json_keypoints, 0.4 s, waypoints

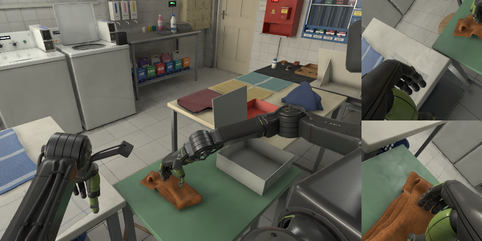R 532 108 858, -1 0 -100, 91 41 -1, 50, tips 15 14 125, 21 79 126, 4 80 125, -12 79 122, -27 82 109. L 440 379 1000, -13 3 -99, -97 18 13, 44, tips 15 -17 125, 21 -76 126, 4 -76 125, -13 -77 122, -28 -78 109. Base. Camera -39 409 1468, 75 -44 -49, -51 -86 0
{"right": {"points": [533.7, 107.9, 978.0, 500.2, 93.8, 858.3, 564.5, 122.3, 857.6], "thumb": [15.4, 14.1, 124.6], "index": [20.5, 79.4, 125.6], "middle": [3.6, 79.5, 125.4], "ring": [-12.5, 79.4, 121.6], "little": [-27.5, 81.5, 108.9]}, "left": {"points": [455.4, 374.7, 1119.0, 408.8, 384.6, 1004.3, 471.1, 372.9, 995.8], "thumb": [15.3, -17.2, 124.6], "index": [20.8, -75.9, 125.6], "middle": [4.0, -76.5, 125.3], "ring": [-12.6, -76.6, 121.6], "little": [-27.9, -78.5, 109.2]}, "base": [0.0, 0.0, 0.000]}

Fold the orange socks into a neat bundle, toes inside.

{"right": {"points": [532.3, 107.6, 958.3, 498.5, 93.3, 838.6, 563.3, 121.9, 837.9], "thumb": [15.3, 14.2, 124.8], "index": [20.9, 80.1, 125.3], "middle": [3.6, 79.7, 125.4], "ring": [-12.6, 79.5, 121.4], "little": [-27.4, 81.9, 108.8]}, "left": {"points": [455.6, 374.9, 1118.8, 408.8, 384.8, 1004.2, 471.3, 373.0, 995.6], "thumb": [15.2, -17.3, 124.6], "middle": [4.1, -76.7, 125.2], "ring": [-12.6, -76.7, 121.6], "little": [-27.8, -78.5, 109.2]}, "base": [0.1, 0.0, 0.000]}
